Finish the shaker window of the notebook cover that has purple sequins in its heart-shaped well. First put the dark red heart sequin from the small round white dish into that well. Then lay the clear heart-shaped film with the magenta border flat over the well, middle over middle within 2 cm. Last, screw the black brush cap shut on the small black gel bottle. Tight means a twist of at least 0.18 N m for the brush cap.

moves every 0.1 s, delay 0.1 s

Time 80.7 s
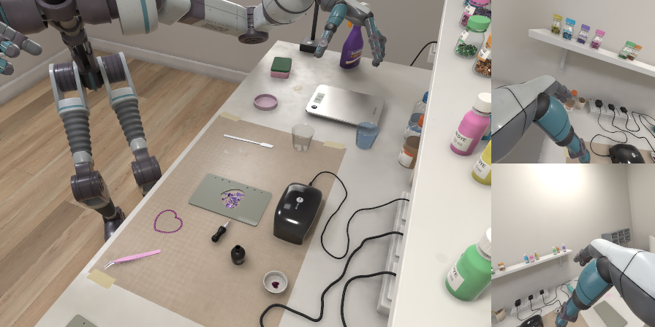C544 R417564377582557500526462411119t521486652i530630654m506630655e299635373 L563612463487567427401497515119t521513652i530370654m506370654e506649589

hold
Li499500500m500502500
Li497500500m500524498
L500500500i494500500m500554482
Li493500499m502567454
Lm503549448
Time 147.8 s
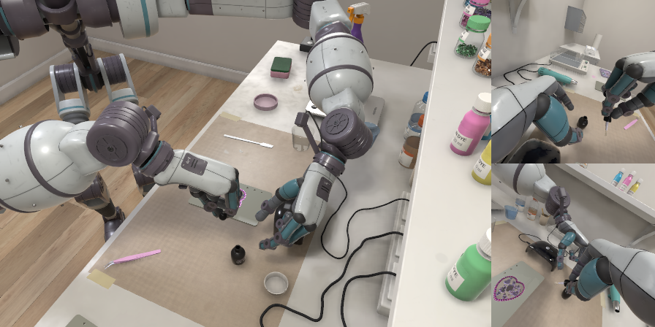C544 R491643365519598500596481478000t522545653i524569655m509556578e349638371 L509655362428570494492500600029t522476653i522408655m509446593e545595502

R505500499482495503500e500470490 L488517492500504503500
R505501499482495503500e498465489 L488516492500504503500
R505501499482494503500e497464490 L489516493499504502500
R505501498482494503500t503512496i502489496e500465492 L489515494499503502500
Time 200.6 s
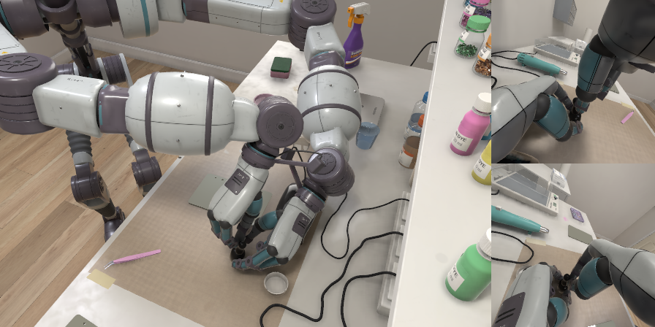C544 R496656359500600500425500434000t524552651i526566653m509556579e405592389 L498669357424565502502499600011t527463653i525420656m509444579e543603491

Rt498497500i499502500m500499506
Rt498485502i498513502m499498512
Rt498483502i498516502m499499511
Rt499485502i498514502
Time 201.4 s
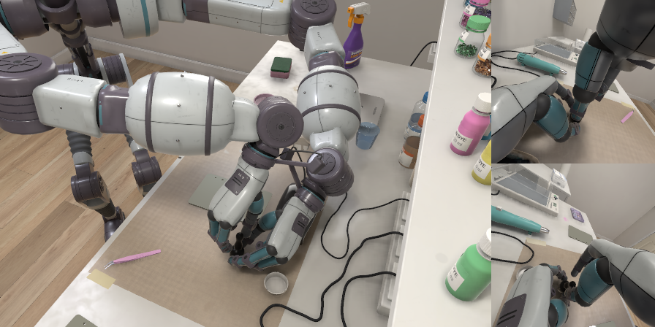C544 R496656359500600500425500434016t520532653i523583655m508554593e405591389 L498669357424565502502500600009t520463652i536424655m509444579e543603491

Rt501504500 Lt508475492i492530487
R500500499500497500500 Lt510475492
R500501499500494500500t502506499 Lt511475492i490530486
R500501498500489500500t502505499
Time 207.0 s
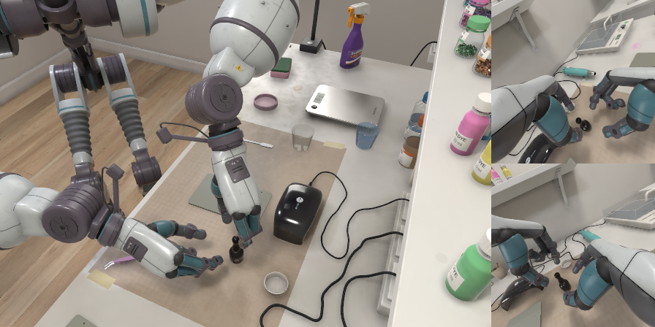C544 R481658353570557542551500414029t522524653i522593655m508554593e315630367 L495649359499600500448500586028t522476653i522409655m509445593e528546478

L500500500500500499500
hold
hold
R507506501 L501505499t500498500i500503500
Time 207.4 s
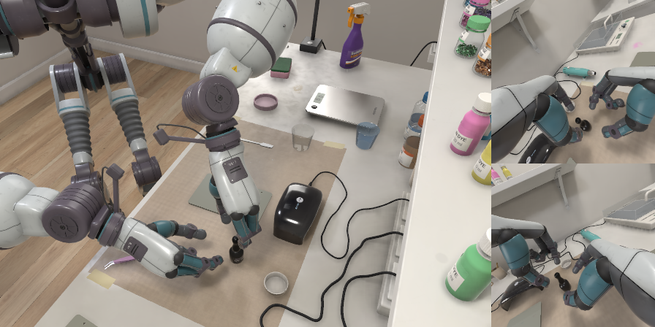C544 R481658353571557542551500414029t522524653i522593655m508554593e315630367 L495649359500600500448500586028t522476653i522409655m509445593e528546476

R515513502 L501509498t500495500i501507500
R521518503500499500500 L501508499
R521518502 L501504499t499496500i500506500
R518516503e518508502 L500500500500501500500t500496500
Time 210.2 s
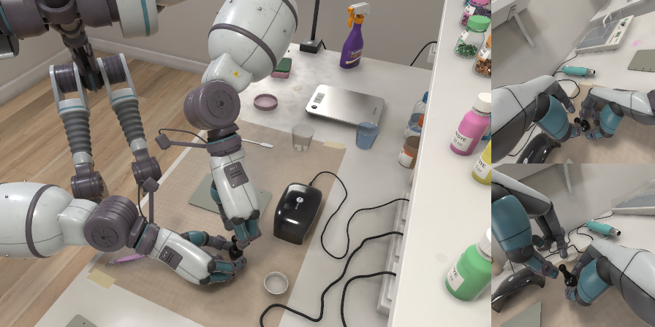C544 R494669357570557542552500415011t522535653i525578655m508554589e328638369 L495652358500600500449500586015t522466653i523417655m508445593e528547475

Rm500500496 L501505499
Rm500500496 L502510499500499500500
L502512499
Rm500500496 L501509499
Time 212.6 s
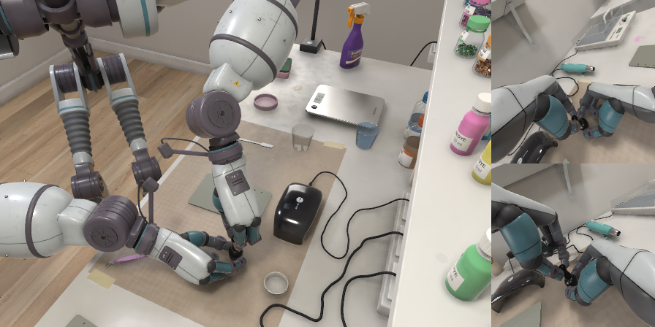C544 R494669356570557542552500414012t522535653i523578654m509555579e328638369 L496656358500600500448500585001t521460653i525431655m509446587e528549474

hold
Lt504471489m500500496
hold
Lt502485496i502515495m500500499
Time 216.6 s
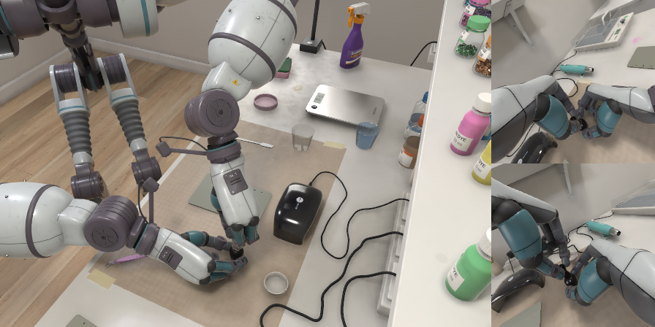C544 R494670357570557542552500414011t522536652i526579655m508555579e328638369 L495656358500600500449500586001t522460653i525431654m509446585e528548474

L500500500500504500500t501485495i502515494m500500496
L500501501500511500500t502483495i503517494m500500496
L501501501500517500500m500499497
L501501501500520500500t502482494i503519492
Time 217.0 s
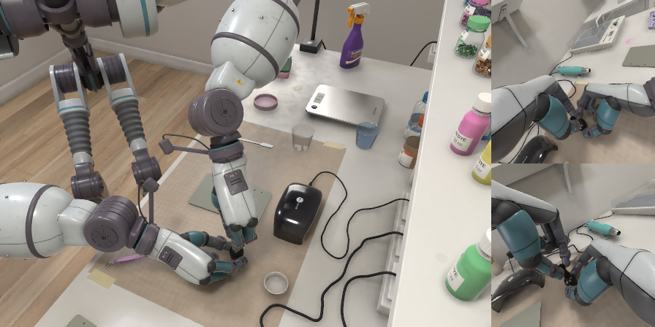C544 R494670357570557542552500414011t523536653i526579655m508555579e328638369 L495656358500600500457500590001t522459653i525430655m509446580e528549475

L501502501500520501500t501479493i503523491m500499499
L500501501500520501500t500476492i504526489
L500501500500519501500t500473490i505528487
R500500500500500500500 L500501500500517500500i506529486
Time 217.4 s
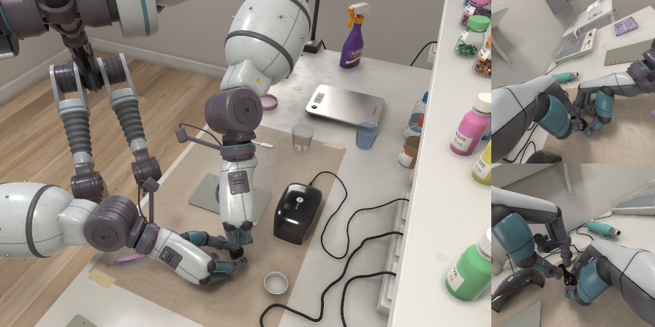C544 R494670357570557542552500414011t524535653i526579655m508555579e328638369 L495656358500600500484500599001t525458653i525430655m509445579e530549479

L500501500500512500500t500474490i504527487
L501500500500506501500t503478491i503518491
L501500500500502501500t500506502i498490504m499501514
Li499494504
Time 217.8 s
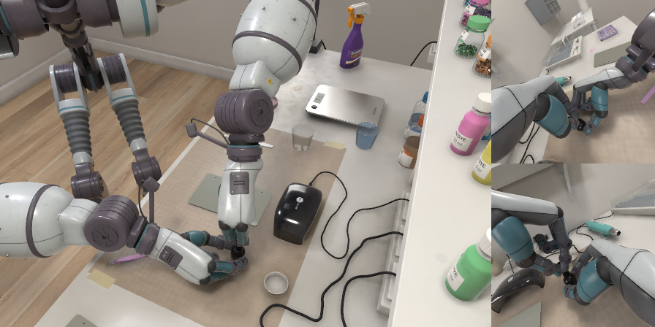C544 R494669356570557542552500414011t526536653i526580656m508555579e328638369 L495656358500600500498500600000t521452651i526440652m509445579e531549480

Li499496503
Lt500505501i498487501
Lt500506501i498482500
Lt500508500i497474500
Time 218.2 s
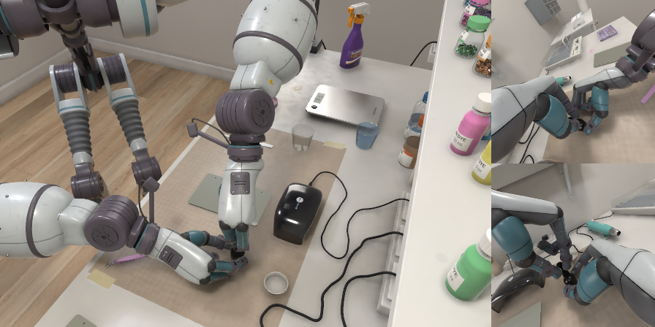C544 R494670357570557542552500414011t525536653i526580656m508555579e328638369 L495656358500600500499500600000t521459653i524430655m508446593e531550481

Li498483498
Ri502472489 Li499497500
Li500505500
Li500507501
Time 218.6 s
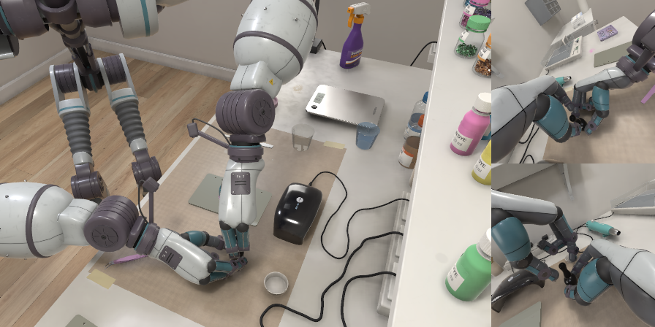C544 R494670357570557542552499414011t524536653i524579655m508555579e328638369 L495656358500600500498500600017t521466653i522412655m508446593e531550481

hold
Li500502500
hold
Rt501525492
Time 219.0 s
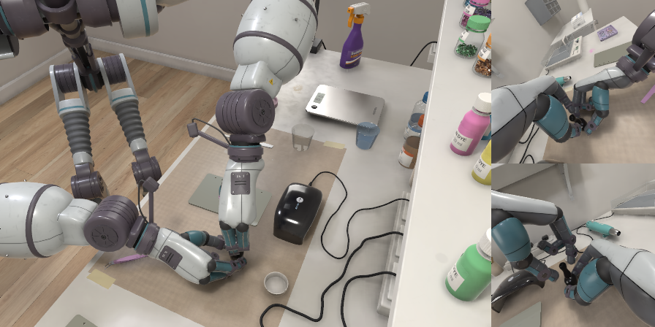C544 R494669357570557542552499414011t524536653i523579655m509555579e328638369 L495656358500600500498500600014t521466653i523417655m508446593e531550481

hold
L500501500500502500500
L500501499500505500500
L501501499500510500500
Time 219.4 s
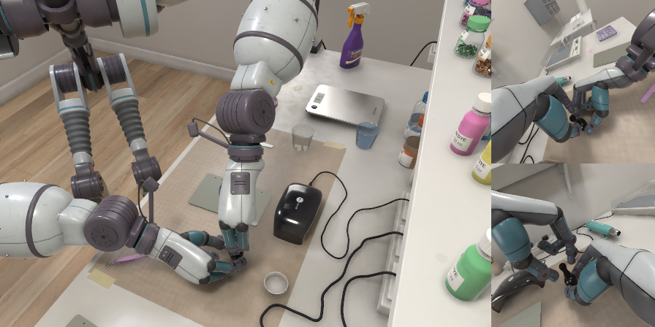C544 R494669357570557542552499414011t523536653i523579655m509555579e328638369 L495656358500600500500500600014t521466653i523417655m508446593e531550481

L502500499500514500500
L502500499500516500500
L502500499500516501500
L501501499500513501500
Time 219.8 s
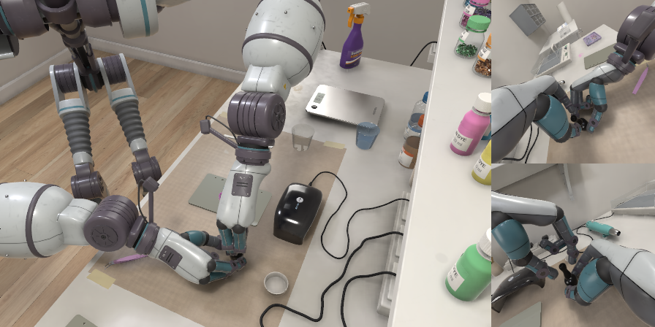C544 R494669357570557542552499414011t523536653i523579655m509555579e328638369 L495656358501600500520500598014t521466653i523417655m508446593e532552481

L502501500500510500500
L501501500500507500500
hold
hold
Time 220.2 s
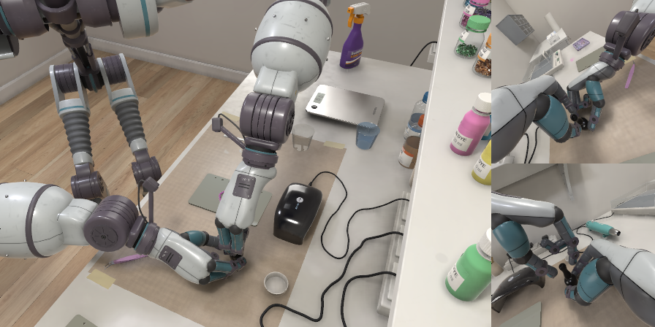C544 R494669357570557542552499414011t523536653i523579655m509555579e328638369 L496656358500600500532500595014t521466653i523417655m508446593e535559483

hold
hold
Rt501525492 L498499499t500498500i500503500
L497498498i500504499
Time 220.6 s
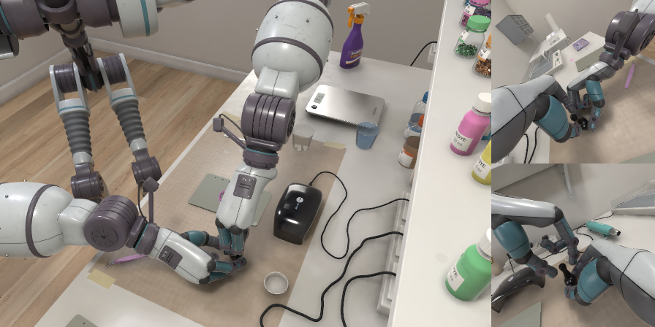C544 R494669357570557542552499414011t523535653i523579655m509555579e328638369 L496656358500600500532500595014t521466653i523417655m508446593e536559483

Lt501492498i502510497m500500497
Lt500499500i500501500m501500500
Lt500497500i500503500
Lt501493499i501506499m500500498
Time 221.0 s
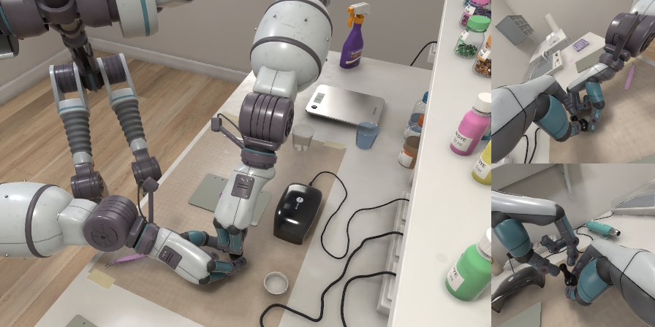C544 R494669357570557542552499414011t522535653i523579655m509555579e328638369 L495656357500600500532500595008t522463653i524423654m509446592e535559482

Lt501487496i502512496m500501496
Lt499502501i499496501m500500501
Lt500499500i500498501m500500503
Lt501488497i501510497m500499500
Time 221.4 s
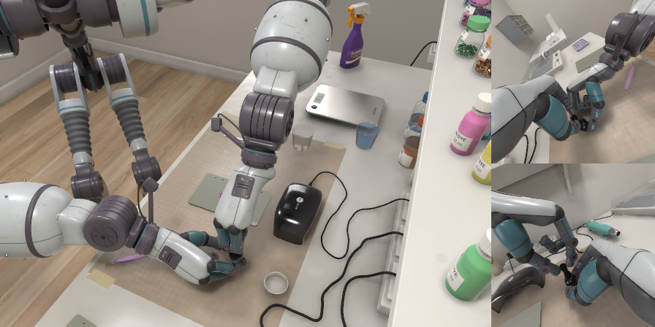C544 R494669356570557542552499414011t522535653i523579655m509555579e328638369 L495656357500600500532500595005t521461653i524425654m509446591e535559482

Lt503475491i504523491m500500496
Lt503473490i504524490
Lt503473490i504523490m500500496
Lm500500496
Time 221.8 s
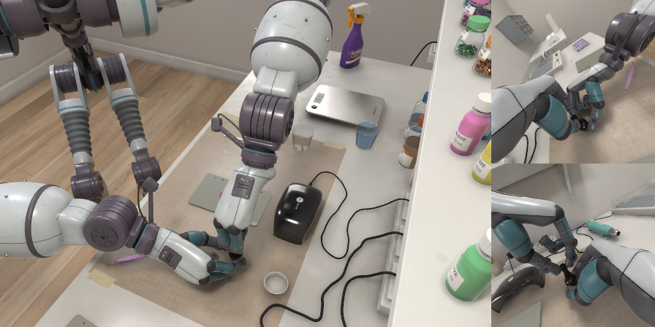C544 R494669356570557542552500414011t522535653i523579655m509555579e328638369 L495656357500600500532500595000t521458652i524428653m509446588e535559483

Lm500500496
Lm500500496
Lm500500496
L500500500500501500500
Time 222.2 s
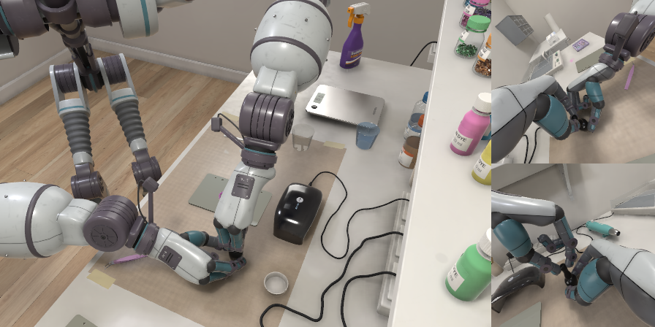C544 R494669356570557542552500414011t522535653i523579655m509555579e328638369 L495656357500600500532500595000t521458652i524428653m509445583e535559483

L500500500500508500500m500500497
L500501499500515500500
L501501499500519500500m500499498
L501500499500520501500
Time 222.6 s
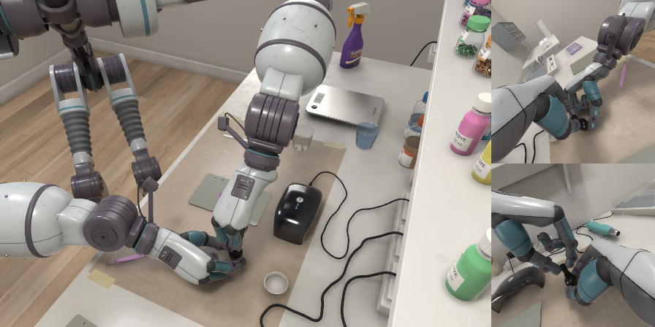C544 R494669356570557542552499414011t522535653i523579655m509555579e328638369 L495656357500600500545500589000t522457652i524428653m509445580e537563483

L500500500500520501500
Rt501526492 L499500500500519501500
L499500499500514500500
L499500499500508500500
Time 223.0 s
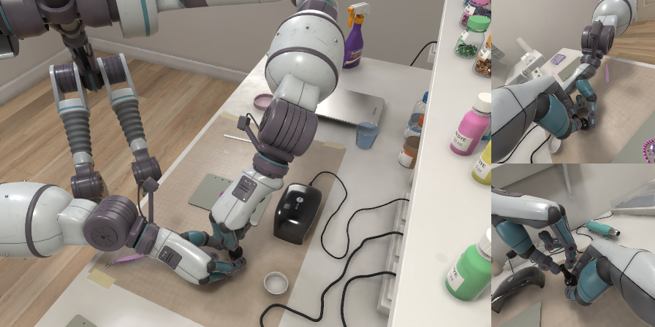C544 R494669356570557542551499414012t522535653i523578655m509555579e327638369 L495656357500600500567500574001t526457652i524428653m509444579e538572481

Lt497475490i504524490
hold
L500500500501501500500
hold
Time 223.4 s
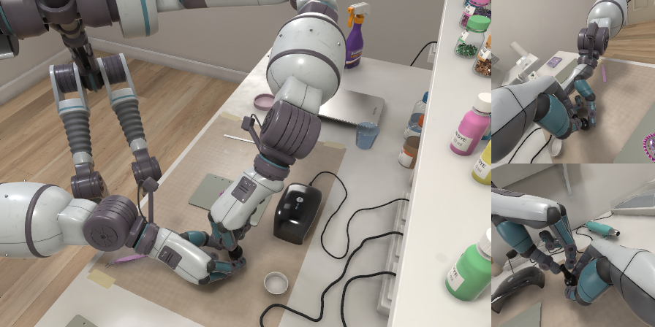C544 R494669356570557542551499414012t522535653i523578655m509555579e327639369 L495656357500600500570500572000t526457652i524428653m509444579e538574480

hold
L500500500500508501500
L500500499500515501500
L500501499500518500500t495476490
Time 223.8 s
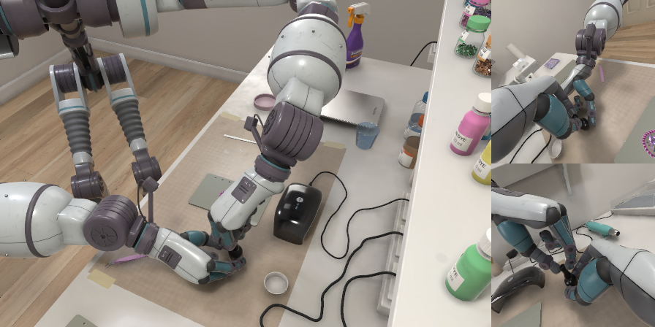C544 R494669356570557542551499414012t522534653i523578655m509555579e327639369 L495656357500600500575500566000t526457652i524427653m509444579e538575479

L499501499500516500500
Rt500527491 L499500500500510500500
hold
hold
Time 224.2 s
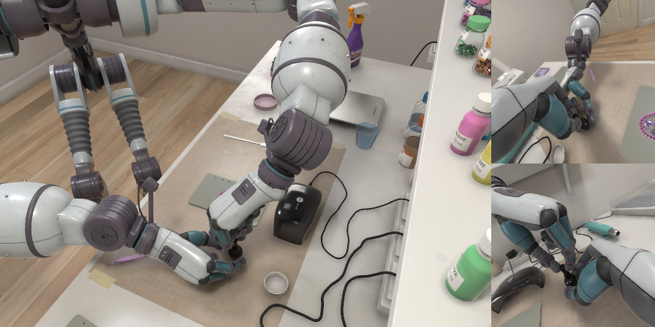C544 R494669356571557542551499414012t523534653i523578655m509555579e327639369 L495656357500600500585500552000t527456652i524427654m509444579e537578476

L500500499501508500500t493476491i505526489
L499500499500516500500
L499501499500517500500
L500501500500512500500
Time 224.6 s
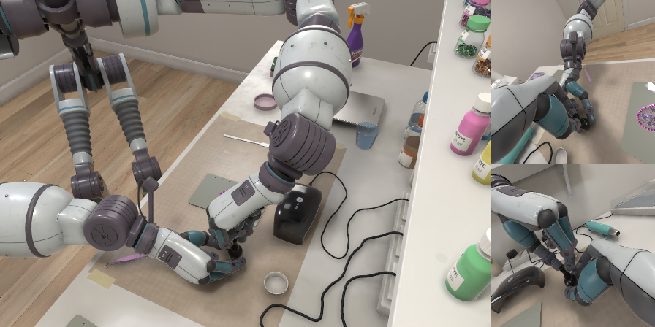C544 R494669357571557542551499414012t522534653i523577654m509555579e327639369 L495656357500600499591500541000t522456652i524428653m509444579e536579473

L500500500501507500500t498475490i505526489
Lt508483493i503515493
hold
Lt506508504i498486504m499501514
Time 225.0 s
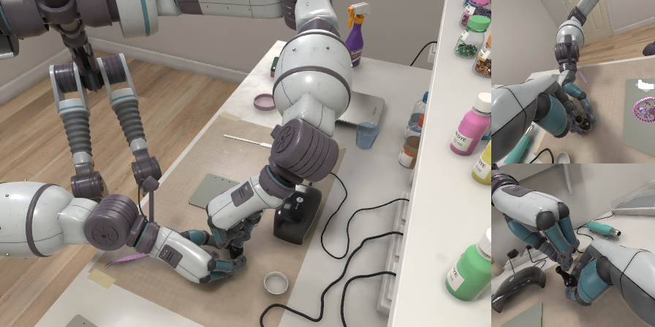C544 R494669357570557542552499414012t521534653i524577654m509555579e328639369 L494656357500600500595500533000t516447649i527438651m509444579e535580470

Lt505505504
Lt504504504
R500500500 L500501500t503500502
Rt502528491i504476491 L500501500t503498501i499497501
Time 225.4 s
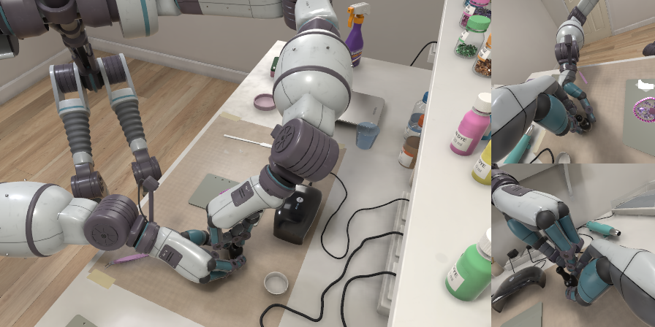C544 R494669357570557542552499414012t521534653i524577654m509555579e328638369 L494655357500600500595500533000t518451652i524425654m508446593e535580470

R500501499 Lt504493498i501507498m500500499
Lt504482493i503519494m501501496
Lt505473488i505529488
Li504523490m500500496
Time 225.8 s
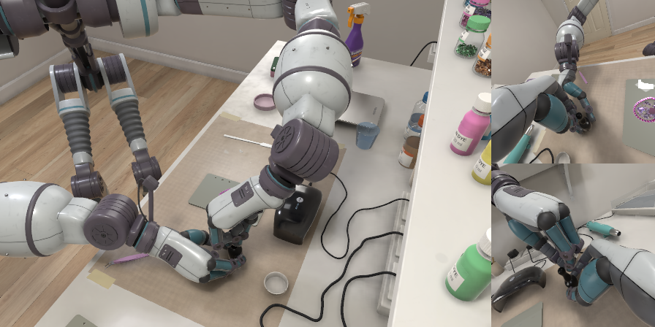C544 R494669357570557542552499414012t519534653i524577654m509555579e328638369 L495656357500600500595500533000t520444651i525432652m509446590e535580470

Lt505479490m500500496
Rt505527491 Lt502508503i497491503m500500499
Lt502505503m500500505
Lt503497499i499503499m500500504
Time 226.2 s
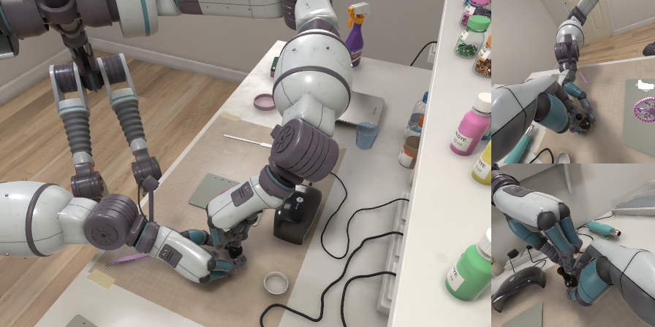C544 R494669357570557542552499414012t519534653i524577654m509555579e328638369 L494656357500600500595500533000t519445651i525430654m509446587e535580470

Rt505528491 Lt505484493i503518493m500499500
R500501499 Lt505475489i505527489m500500497
Lt504484493i503518493
Lt503507500i500498499m500501501
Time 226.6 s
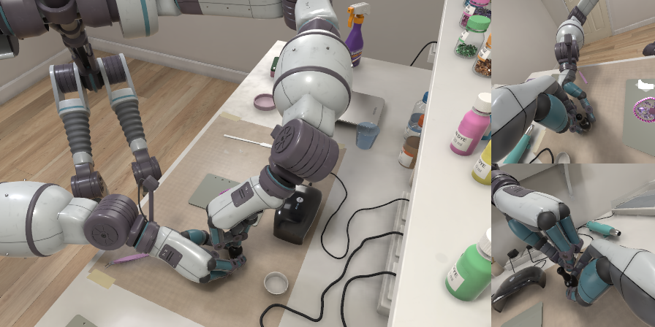C544 R494669357570557542552499414012t519534653i524577654m509555579e328638369 L495656357500600500594500533000t519444651i525431653m509446588e535580470

L500500500t502528502i497480501m500500503
Lt503527503i497476502
Lt502530503i497480502m500500503
Lt501517500m500500502
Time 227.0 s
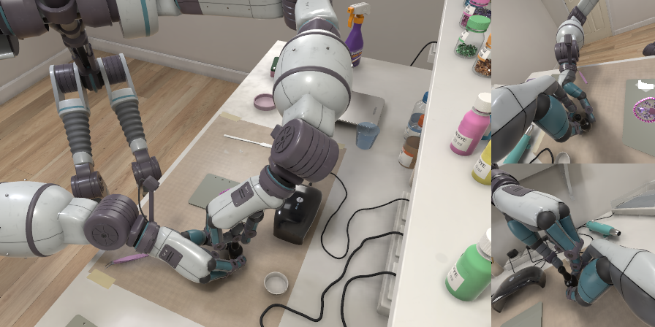C544 R494669357570557542552499414012t520534653i523577654m509555579e328638369 L494656357500600500594500533019t521468653i522412655m509446591e535580470

Lt500507500
hold
hold
Lt500499500
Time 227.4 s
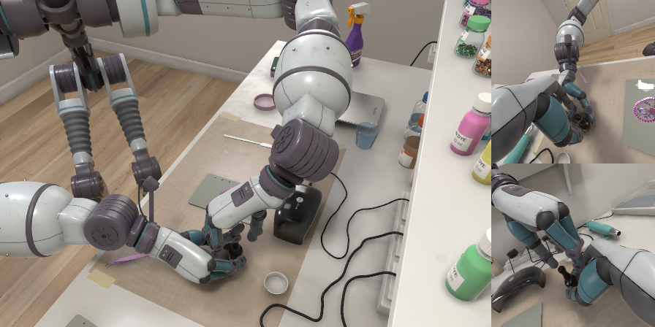C544 R494669357570557542552500414012t520534653i523577654m509555579e328638369 L495656357500600500594500533031t522478653i522407655m509446593e535580470

Rt505528491i504476492
hold
hold
hold
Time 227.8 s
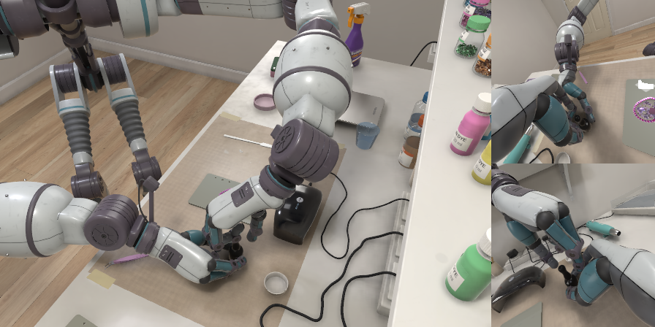C544 R494669357570557542552500414011t521535653i523579655m509555579e328638369 L495656357500600500594500533031t522478653i522407655m509446593e535580470

hold
hold
hold
hold
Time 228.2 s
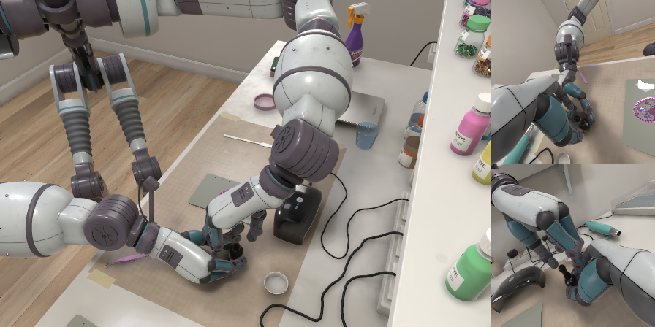C544 R494669357570557542552500414011t521535652i523579655m509555579e328638369 L495656357500600500594500533031t522478653i522407655m509446593e535580470

L500492500
L500480500
L500468504498497500500
L500461511495494499500
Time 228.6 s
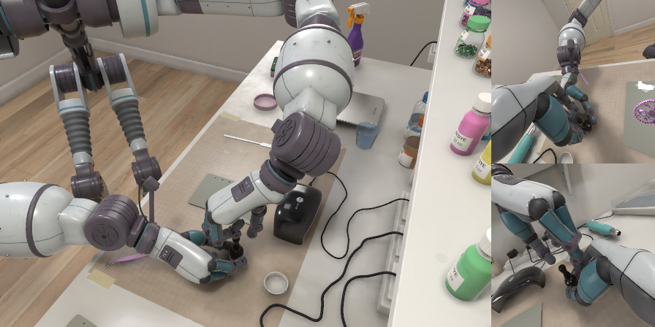C544 R494669357570557542552500414011t521535652i523579655m509555579e328638369 L495651357500600500594500533031t522478653i522407655m509446593e535579470

L500462519492490498500
R500500501 L500468524490486498500
L500473526489485498500
L500474526489485499500
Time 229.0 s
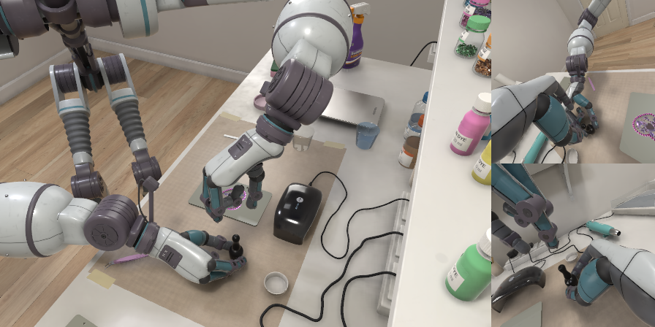C544 R494669357570557542552500414011t521536652i523579655m509555579e328638369 L495637364504599489588502548031t522478653i522407655m509446593e540572485

L498474524489485499500
R500500500 L498476523489486499500
L499480519491489499500
Rt506526491i505474490 L500486514494492499500
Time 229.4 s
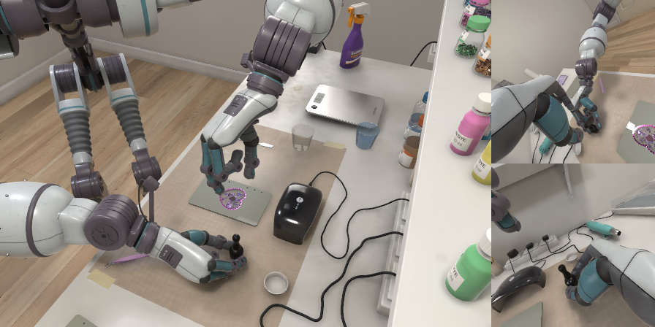C544 R494669357570557542552500414011t521536652i523579655m509555579e328638369 L495626373509596475577509564031t522478653i522407655m509446593e543569506

L500493507497495499500
L500497503
hold
hold
